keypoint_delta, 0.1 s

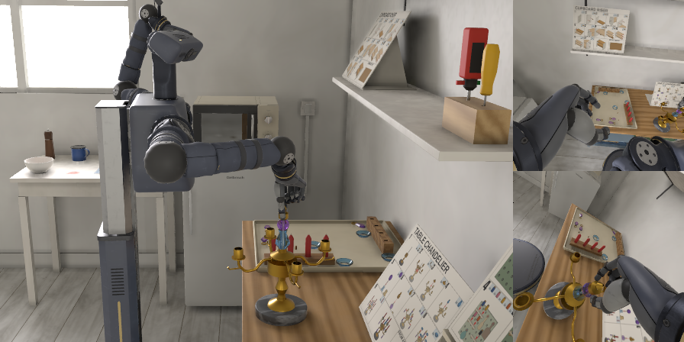R 80 523 1498, -1 100 -2, 31 2 95, 17, tips 11 25 124, 20 70 125, 7 45 69, -10 42 62, -22 41 56. L -256 143 2163, 25 77 -59, -93 1 -38, 27, tips 15 -18 124, 15 -76 125, 6 -44 74, -10 -40 66, -21 -39 59. Base. Camera 829, 0 26 97, 100 -1 0

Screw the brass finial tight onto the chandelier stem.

R500500500503501509497500490t486508500i513492500m500500500r500500500l500500500 L500500500496500498504500501t500500500i500501500m500500500r500500499l501500500 B500500500
